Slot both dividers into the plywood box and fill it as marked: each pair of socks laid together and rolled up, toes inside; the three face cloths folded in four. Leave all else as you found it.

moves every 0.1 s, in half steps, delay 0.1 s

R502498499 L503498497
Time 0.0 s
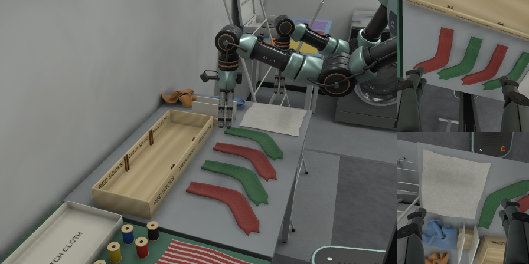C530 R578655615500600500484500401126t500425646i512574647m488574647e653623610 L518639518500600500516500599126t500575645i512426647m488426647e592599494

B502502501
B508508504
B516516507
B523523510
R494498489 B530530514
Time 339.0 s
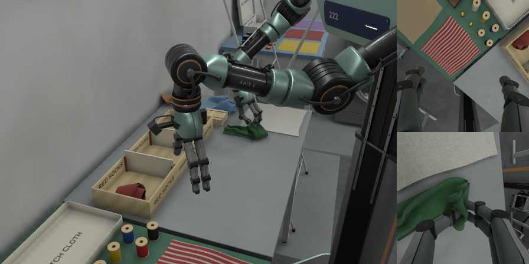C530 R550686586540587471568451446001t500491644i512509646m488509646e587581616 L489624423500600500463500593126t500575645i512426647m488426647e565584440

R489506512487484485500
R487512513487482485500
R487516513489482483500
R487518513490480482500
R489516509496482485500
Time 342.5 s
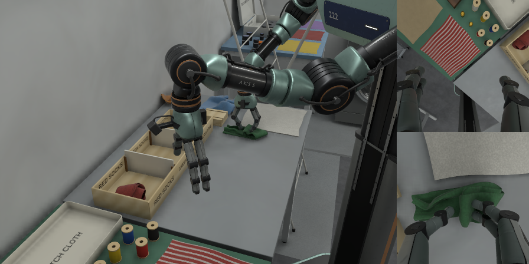C530 R545693591505600498592495461031t500476645i512523647m488523647e595581616 L489624423500600500463500593126t500575645i512426647m488426647e565584440

R507490496510500525500
R504492499508500519500
R502496499
R502498499501500504500
hold
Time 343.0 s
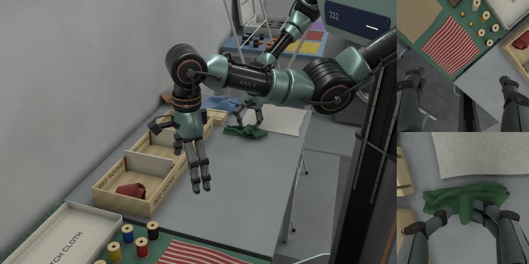C530 R545691591487599505591514461032t500475645i512524647m488524647e603578616 L489624423500600500463500593126t500575645i512426647m488426647e565584440

hold
hold
hold
R504498499
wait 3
R506498498504500505500t500501500i500499500m500499500
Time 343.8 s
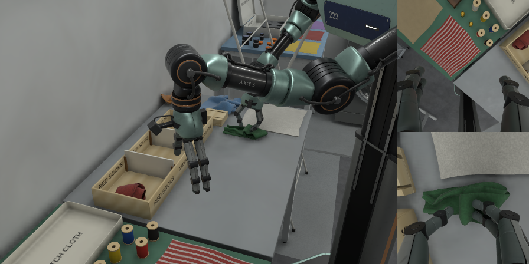C530 R545691591487599505591514461032t500475645i512524647m488524647e603578616 L489624423500600500463500593126t500575645i512426647m488426647e565584440

R509496498506500511500t500504500i500496500m500496500
R512494495507500518500t500503499i500497499m500497499
R515492493508500522500t500503500i500496500m500496500
R515492493508500519500i500497499m500498499
R512494493506500513500t500505499i500496499m500496499
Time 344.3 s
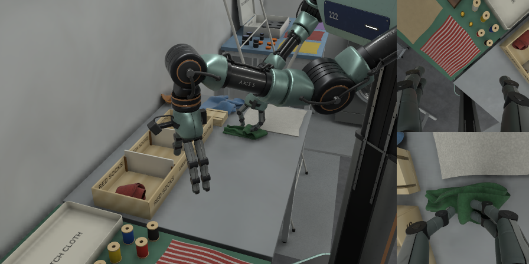C530 R547690590474596511588528462025t500479645i512520647m488520647e612578613 L489624423500600500463500593126t500575645i512426647m488426647e565584440

R512496495501500502500t500501500i500499500m500499500
R510494497495500491500t500503499i500497500m500497500
R507494496492500481500t500499501i500501501m500501501
R507496496488500473500t500498501
R507496496486500467500
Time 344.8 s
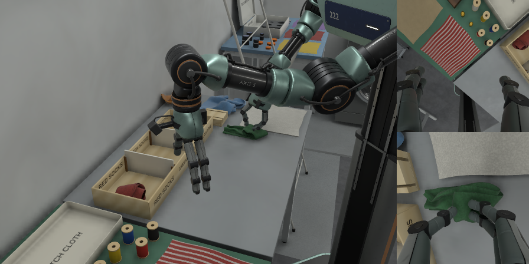C530 R549689589480598509590522462020t500481645i512518647m488518646e608576616 L489624423500600500463500593126t500575645i512426647m488426647e565584440

R509494495486500467500t500499500
R509494495488500473500m500501500
R509496495491500479500t500498500i500502500m500502500
R512498495494500487500
R515500496496500493500t500497500i500504500m500504500
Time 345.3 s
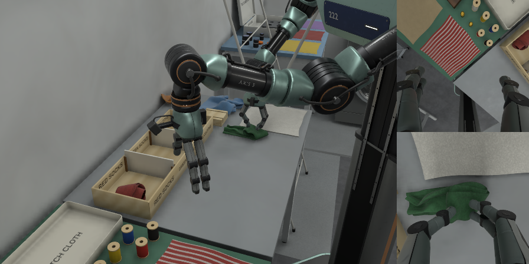C530 R552689588505600498592495461024t500479646i512520647m488520647e598575619 L489624423500600500463500593126t500575645i512426647m488426647e565584440

R515502496498500494500
R513504494499500496500t500497500i500504500m500504500
R512504493t500496500i500504500m500504500
R513506494499500498500
R513506494t500496500i500504500m500504500
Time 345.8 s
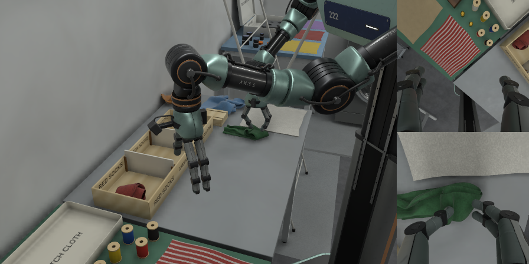C530 R555690587508600496592491461033t500475646i512524647m488524647e600577618 L489624423500600500463500593126t500575645i512426647m488426647e565584440

R512508495t500497500
R512510495501500502500t500496500i500504500m500504500
R512512495504500507500t500497500i500503500m500503500
R510512497506500513500t500496500i500504500m500503500
R510512497507500515500t500496500
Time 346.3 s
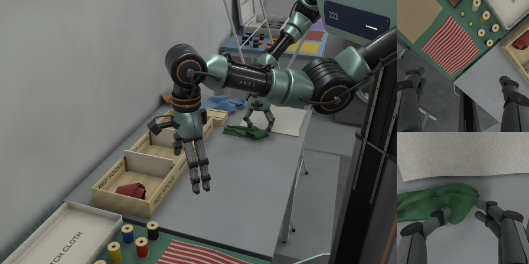C530 R557693586507600497592492461043t500469646i512529647m488529647e604579615 L489624423500600500463500593126t500575645i512426647m488426647e565584440

R507512496508500519500
R506512498509500521500t500499500i500500499
R504510499509500521500
R504506499508500519500t500502500i500498500m500499500
R503504500507500515500t500503500i500497500m500497500
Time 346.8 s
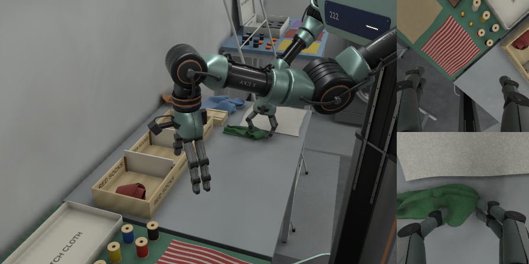C530 R558696585488599505591513461048t500466645i512531646m488531647e616582608 L490624423500600500463500593126t500575645i512426647m488426647e565584440

R500502500505500512500t500507499i500495500m500494499
R498500501505500509500t500510498i500493499m500492498
R497500503502500506500t500509498i500493498m500493498
R497500503502500506500t500508499i500494499m500494499
R497500503502500506500t500506499i500495499m500495499
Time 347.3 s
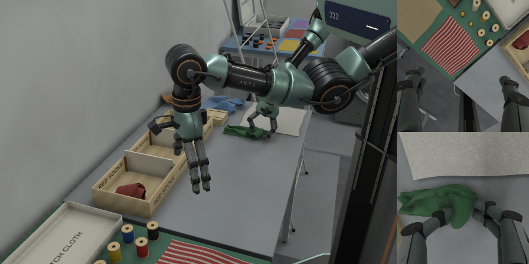C530 R557696585479597509590523462033t500474644i512525646m488524645e619582606 L489624423500600500463500593126t500575645i512426647m488426647e565584440

R497500503502500506500i500495500m500496500
R497498503504500507500t500505500i500495500m500496500
R497498503505502509500t500504500
R497500503505500512500t500504500i500496500m500496500
R497500503506500513500t500504499i500496499m500496499
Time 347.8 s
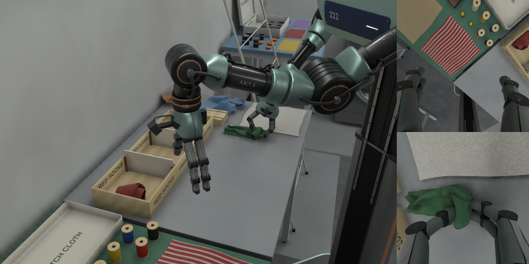C530 R555696587472595512587531462020t500481644i512519645m488517645e621583604 L489624423500600500463500593126t500575645i512426647m488426647e565584440

R498498501506500513500t500504499i500495499
R499498498506500516500t500504499m500497500
R499498498508500519500m500497500
R498498501512500524500t500504499
R501496502512500527500i500497500m500497500
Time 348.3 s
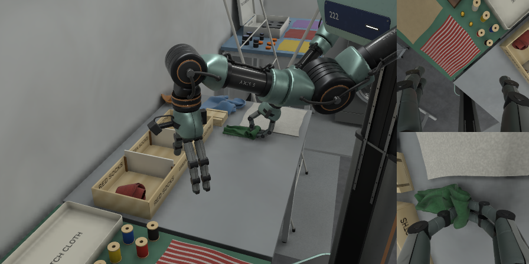C530 R554696587460590517583544465014t500483643i512515645m488514645e626584599 L489624423500600500463500593126t500575645i512426647m488426647e565584440

R502494499510500525500i500496500
R503496497509500521500t500504500
R500498497506500513500i500496499m500497499
Rt500504499i500496499m500497499
Rt500505499i500496499m500496499
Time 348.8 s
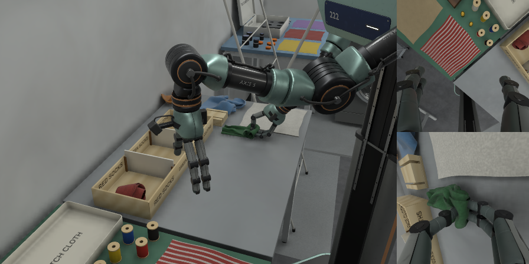C530 R554695587443578525572562469010t500485644i512513645m488512645e632586591 L490624423500600500463500593126t500575645i512426647m488426647e565584440

Ri500496499
R503498500i500496499
Rt500505499i500495499m500496500
hold
R502496499499500498500t500505498m500496499
R500494500496500495500t500506498i500494499m500495499
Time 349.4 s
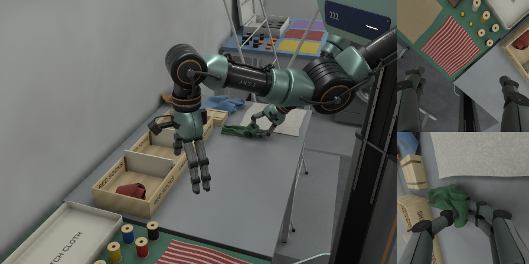C530 R554695587443579524572562469007t500487644i512512646m488510646e632586591 L490624423500600500463500593126t500575645i512426647m488426647e565584440

R498490501495500491500
R498484501494500484500i500494498
R498482501491500479500t500507498i500494498
R498480501489500478500m500495498
R498480501490500475500i500494498
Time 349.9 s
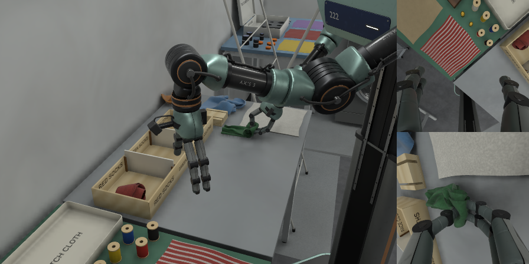C530 R553692587454587519580550466006t500487645i512511646m488509646e629583598 L489624423500600500463500593126t500575645i512426647m488426647e565584440

R497482500488500473500t500507497
R497484500488500473500
R497486503488500473500
R495488504488500473500
R491486502487502472500
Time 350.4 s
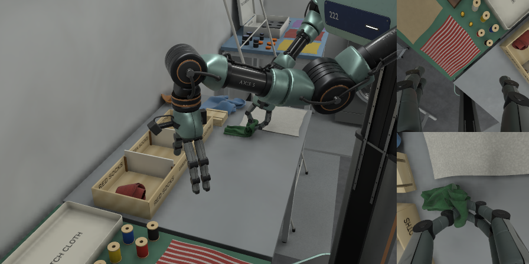C530 R552688588479597509590522462006t500488645i512511646m488509646e612576615 L489624423500600500463500593126t500575645i512426647m488426647e565584440

R491488502487502469500i500493498
R493490504486502467500m500494498
R491490505486502467500
R490492503487502469500
R491496502487500472500t500506498m500495498
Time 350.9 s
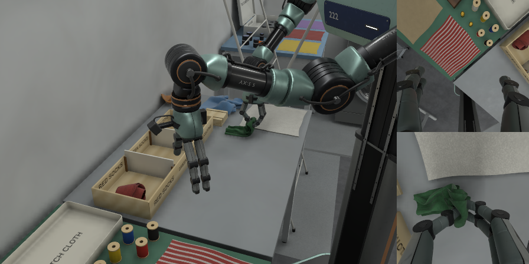C530 R550686589508600497591491459005t500488644i512511647m488509646e594573621 L489624423500600500463500593126t500575645i512426647m488426647e565584440

R493498504487500472500i500495497
R491498505487500472500t500505499i500495498m500496499
R491500505488500473500
R493502504488500473500t500504499
R493502504490500475500i500496499m500496499
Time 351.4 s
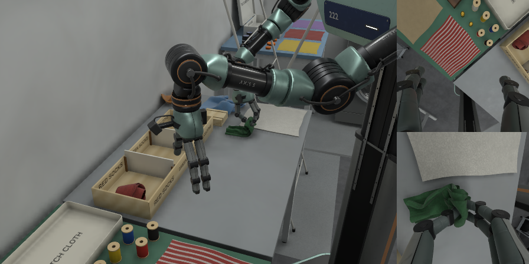C530 R547686590534593485585463462005t500488645i512511647m488509647e586580617 L489624423500600500463500593126t500575645i512426647m488426647e565584440

R491500502490500475500t500503499m500497499
R493502504489500478500t500502499i500497499m500498499
R491504505489502478500
R491506505491502476500t500501499
R491508502492500478500i500498499m500499499
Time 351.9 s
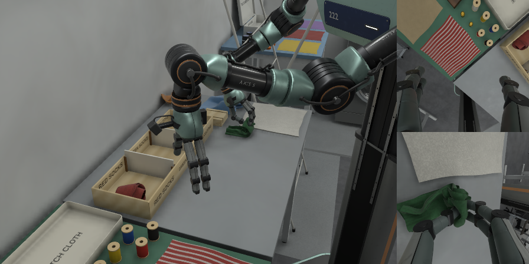C530 R545687591553581476574441466006t500487645i512511647m488509647e578592607 L489624423500600500463500593126t500575645i512426647m488426647e565584440

R493510504491500479500t500501500m500499500
R493510504493502482500t500503500
R496508501495502488500t500505499i500496499m500497499
R500504500496500493500
Rt500503499i500497499m500497499
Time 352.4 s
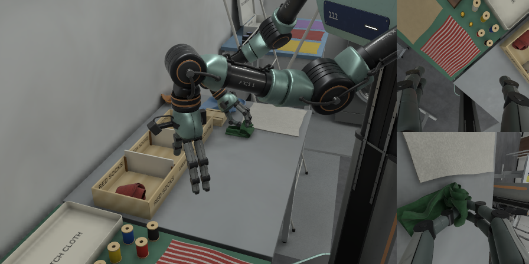C530 R543690592564570469564429470006t500487646i512511647m488509647e567598597 L489624423500600500463500593126t500575645i512426647m488426647e565584440

Rt500502499m500498499
hold
Rt500502499i500498499
R502498499501500502500t500502499m500499499
R499498498503500503500t500501500i500499500m500501500
R500498500502498506500t500499500i500502500m500503500
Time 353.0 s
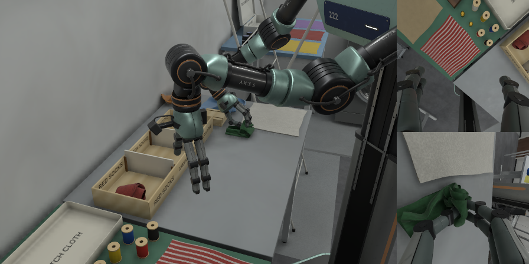C530 R543690592564571470564429470006t500487646i512511647m488510647e567598597 L489624423500600500463500593126t500575645i512426647m488426647e565584440

R498498501504498507500t500501500i500501500m500502500
R497500503505498512500t500497500i500504500m500505500
R497500503506496513500t500499499i500501499m500501500
R496498501506498513500t500495499i500505499m500504500
R496498501506498513500t500499500i500502499m500501500
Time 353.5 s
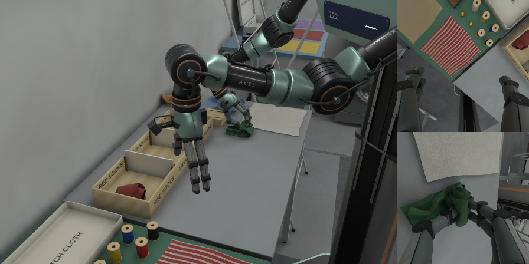C530 R541690593558578475571437469013t500484645i512515647m488514647e572596601 L489624423500600500463500593126t500575645i512426647m488426647e565584440

R494498502507498515500t500496500i500504500m500504500
R494496502507498518500t500499500i500501500m500502500
R491496502507500518500t500497500i500503500m500504500
R493498504508500519500t500499500i500501500m500502500
R493496504508500522500t500497500i500502500m500503500
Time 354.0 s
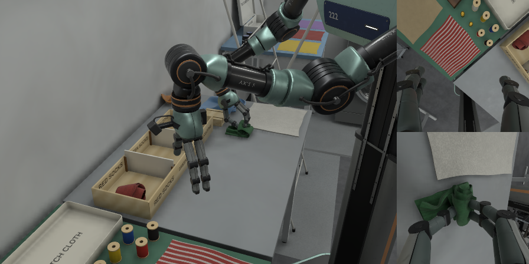C530 R539690593547586480579449466020t500481645i512518646m488518647e576593606 L489624423500600500463500593126t500575645i512426647m488426647e565584440

R494496502509500524500t500499500i500501500m500501500
R494496502510500525500t500498500i500502500m500502500
R496496501510500525500t500499500i500501500m500501500
R498496501512498527500t500498500i500501500m500502500
R500496500511500529500t500499500m500501500
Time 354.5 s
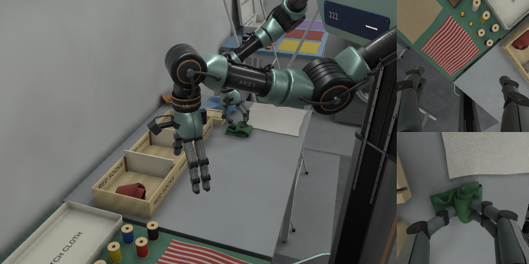C530 R536690595527596489588471463026t500478645i512521647m488521647e583586613 L489624423500600500463500593126t500575645i512426647m488426647e565584440

R500496500511500529500t500499500i500501500m500501500
R500496500510500528500
R499496498509500524500
R500496500507500518500
hold
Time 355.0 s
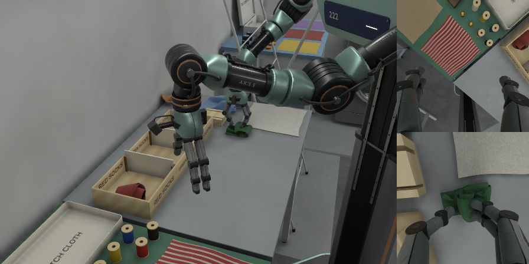C530 R535690595501600500592499462028t500477645i512522647m488522647e590579618 L490624423500600500463500593126t500575645i512426647m488426647e565584440

R502498499
R502498499501500502500
hold
hold
hold
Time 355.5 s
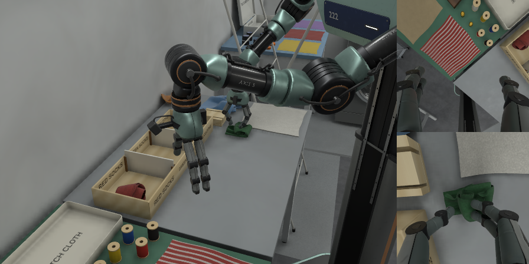C530 R534690595498600501592502462028t500477645i512522647m488522647e591578618 L489624423500600500463500593126t500575645i512426647m488426647e565584440

R504496499502500506500
R507496499506500513500t500501500m500499500
R510494497509500521500i500499500
R512492495510500528500i500499500
R512492495510498528500t500503499i500497499m500496499
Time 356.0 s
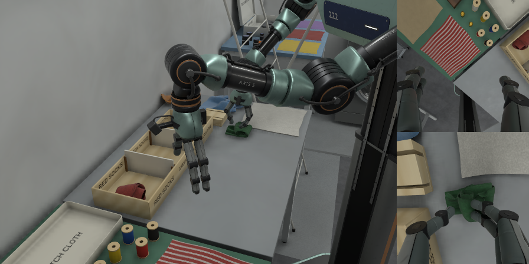C530 R535689595487599506591514462027t500478645i512522647m488521647e594577618 L489624423500600500463500593126t500575645i512426647m488426647e565584440

R513494494510498525500t500503500i500497500m500496500
R513496494508500519500t500502500i500499500m500498500
R513498494506500513500t500505499i500497500m500496499
R513498494505498512500t500504500i500496500m500495500
R515500496503498510500t500504500m500495500
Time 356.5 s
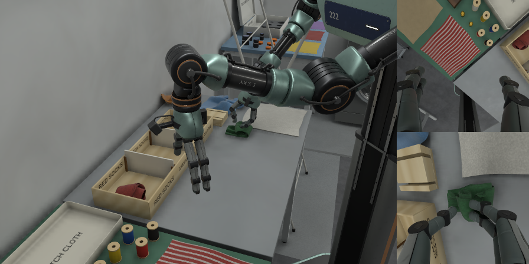C530 R538688594468594513587535465017t500483645i512517646m488516646e606578615 L489624423500600500463500593126t500575645i512426647m488426647e565584440

R512500495502498506500t500503501i500496501m500496501
R507498496t500504501i500496501m500497500
R506498498t500501500i500499500
R503500500499500496500t500505498i500496498m500495498
R500500500497500490500t500501500i500499500m500499500
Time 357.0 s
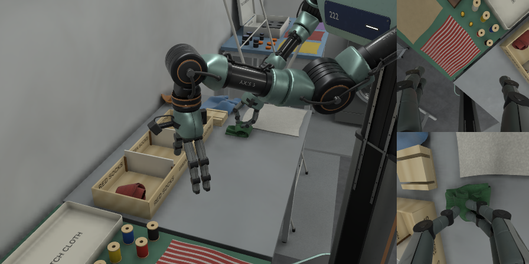C530 R540688593466593513587536466007t500487645i512512646m488511646e608578614 L490624423500600500463500593126t500575645i512426647m488426647e565584440

R500498500494500487500
R500498500492500481500i500500501
R498500501491500476500
R498500501490500472500
R498500501489500471500
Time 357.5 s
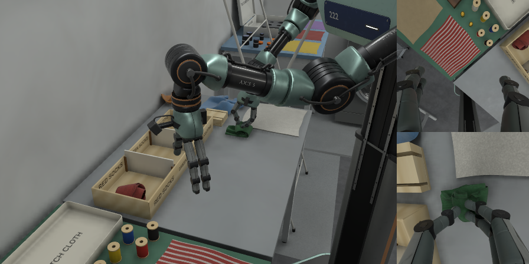C530 R539689593482598507591519464006t500488646i512511647m488511647e601576618 L489624423500600500463500593126t500575645i512426647m488426647e565584440

R498498501487500469500
R497498500486500467500
R497500500488500466500
R497500500488500466500
R499500498487500469500
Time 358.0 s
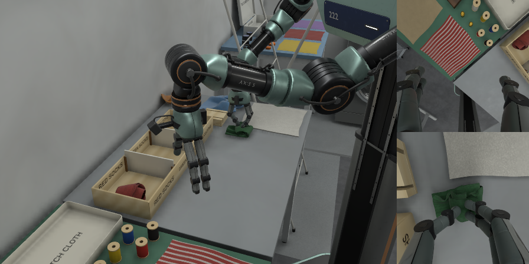C530 R539690594516599494592483464006t500488646i512511647m488511647e587580617 L489624423500600500463500593126t500575645i512426647m488426647e565584440

R500500500487500469500
R500500500489500471500
R498498501490500472500
R500500500492500475500
R500500500492500478500t500499500i500501500m500501500
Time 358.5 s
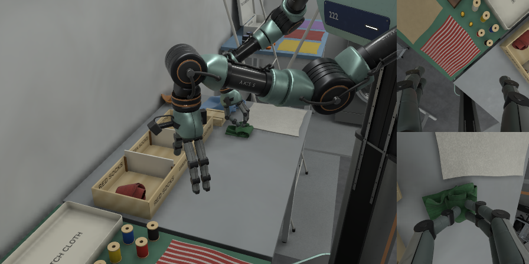C530 R539690594541590484584456468006t500488646i512511647m488511647e579590609 L489624423500600500463500593126t500575645i512426647m488426647e565584440

R502498499492500481500
R502496499493500482500t500496500i500504500m500504500
R504496499496500483500
R504494499494500484500t500497500i500504500m500504500
R505494496495500488500t500496500i500504500m500504500
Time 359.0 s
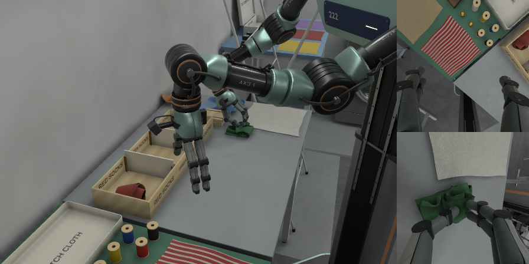C530 R539689594556580478574440471014t500484646i512515647m488515647e571596602 L489624423500600500463500593126t500575645i512426647m488426647e565584440

R505496496498498494500i500504500m500504500
R507496499501498502500t500495500i500505500m500505500
R509496498505500509500
R512498498507500518500t500495500i500505500m500505500
R515498496509500524500
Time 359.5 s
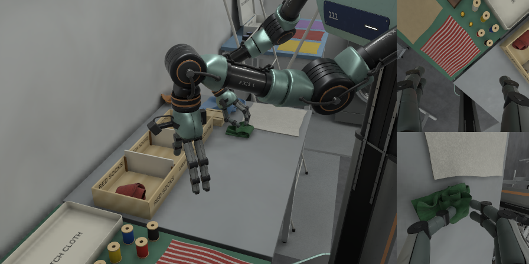C530 R540689593553582480577443471026t500478646i512521647m488521647e574594604 L489624423500600500463500593126t500575645i512426647m488426647e565584440

R516498494511502529500t500495500i500505500m500505500
R513498494511502532500
R513498494511500532500t500495500i500505500m500505500
R513500494513500531500
R513502494511500529500t500495500i500505500m500505500
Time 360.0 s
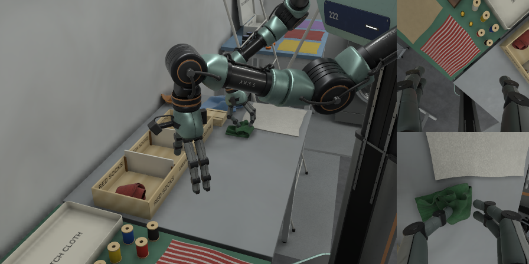C530 R543689592530595489588468466037t500472646i512527647m488527647e585585614 L490624423500600500463500593126t500575645i512426647m488426647e565584440

R512502495511500529500
R512504495511500529500t500496500i500504500m500504500
R512506495510500531500t500497500i500503500m500503500
R512506495510500531500t500497500i500503500m500503500
R509506495511500529500
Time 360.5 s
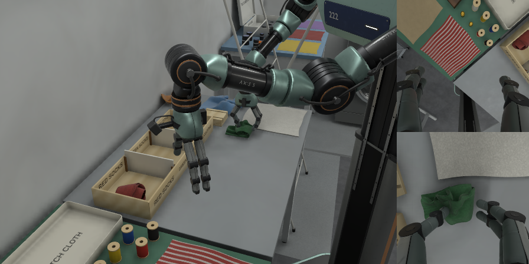C530 R545691591502600499593498464048t500467646i512532647m488532647e595578618 L489624423500600500463500593126t500575645i512426647m488426647e565584440

R507508496511500529500
R506508498511500529500
R504508499513500531500
R504508499513500531500t500501500i500499500m500499500
R503506497509500526500
